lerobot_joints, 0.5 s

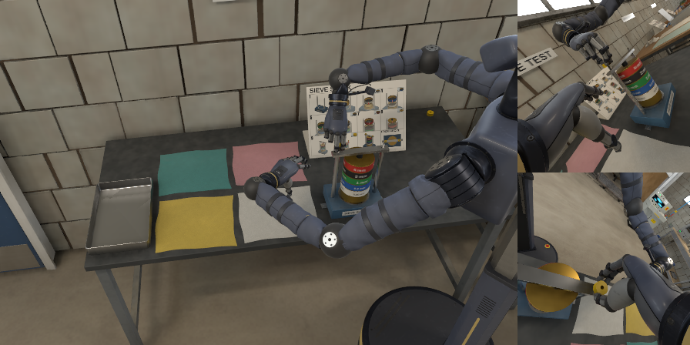R joints 87 12 -94 70 125 -72 -75, 503 54 304, 0 0 -100, -58 81 0, 21, tips 15 26 124, 25 62 126, 6 63 125, -10 43 56, -22 42 51. L joints 38 36 -29 63 117 -84 -89, 553 205 223, 2 -57 -82, -3 82 -58, 96, tips 15 12 123, 21 -106 124, 4 -106 125, -13 -107 122, -28 -104 102. Torso joints 806. Base. Camera -143 1088 1324, 51 -51 -69, -73 -69 -3
{"right_j1.pos": 87.3, "right_j2.pos": 12.0, "right_j3.pos": -94.3, "right_j4.pos": 70.0, "right_j5.pos": 125.0, "right_j6.pos": -72.3, "right_j7.pos": -75.1, "right_grip.pos": 22, "right_thumb_x.pos": 15.0, "right_thumb_y.pos": 26.2, "right_thumb_z.pos": 124.1, "right_index_x.pos": 24.7, "right_index_y.pos": 61.5, "right_index_z.pos": 125.8, "right_middle_x.pos": 6.0, "right_middle_y.pos": 63.2, "right_middle_z.pos": 124.8, "right_ring_x.pos": -10.0, "right_ring_y.pos": 42.5, "right_ring_z.pos": 56.0, "right_little_x.pos": -21.6, "right_little_y.pos": 41.5, "right_little_z.pos": 50.7, "left_j1.pos": 37.9, "left_j2.pos": 36.2, "left_j3.pos": -28.9, "left_j4.pos": 62.6, "left_j5.pos": 117.0, "left_j6.pos": -83.8, "left_j7.pos": -89.0, "left_grip.pos": 100, "left_thumb_x.pos": 15.1, "left_thumb_y.pos": 12.0, "left_thumb_z.pos": 123.1, "left_index_x.pos": 21.1, "left_index_y.pos": -105.7, "left_index_z.pos": 124.2, "left_middle_x.pos": 4.0, "left_middle_y.pos": -106.2, "left_middle_z.pos": 125.3, "left_ring_x.pos": -12.5, "left_ring_y.pos": -106.9, "left_ring_z.pos": 121.6, "left_little_x.pos": -28.1, "left_little_y.pos": -104.4, "left_little_z.pos": 102.2, "t1.pos": 805.7, "forward.pos": 0.0, "left.pos": 0.0, "turn_left.pos": 0.0}

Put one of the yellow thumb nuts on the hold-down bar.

{"right_j1.pos": 87.1, "right_j2.pos": 12.2, "right_j3.pos": -94.3, "right_j4.pos": 70.4, "right_j5.pos": 124.8, "right_j6.pos": -72.0, "right_j7.pos": -75.0, "right_grip.pos": 7, "right_thumb_x.pos": 15.9, "right_thumb_y.pos": 40.1, "right_thumb_z.pos": 120.3, "right_index_x.pos": 23.5, "right_index_y.pos": 55.8, "right_index_z.pos": 124.3, "right_middle_x.pos": 5.8, "right_middle_y.pos": 55.3, "right_middle_z.pos": 121.4, "right_ring_x.pos": -10.1, "right_ring_y.pos": 42.7, "right_ring_z.pos": 55.8, "right_little_x.pos": -21.2, "right_little_y.pos": 41.5, "right_little_z.pos": 50.7, "left_j1.pos": 37.9, "left_j2.pos": 36.2, "left_j3.pos": -28.9, "left_j4.pos": 62.5, "left_j5.pos": 117.0, "left_j6.pos": -83.8, "left_j7.pos": -89.1, "left_grip.pos": 100, "left_thumb_x.pos": 15.0, "left_thumb_y.pos": 12.0, "left_thumb_z.pos": 123.1, "left_index_x.pos": 21.1, "left_index_y.pos": -105.6, "left_index_z.pos": 124.2, "left_middle_x.pos": 4.0, "left_middle_y.pos": -106.2, "left_middle_z.pos": 125.3, "left_ring_x.pos": -12.6, "left_ring_y.pos": -106.9, "left_ring_z.pos": 121.5, "left_little_x.pos": -28.1, "left_little_y.pos": -104.4, "left_little_z.pos": 102.2, "t1.pos": 805.7, "forward.pos": 0.0, "left.pos": 0.0, "turn_left.pos": 0.0}
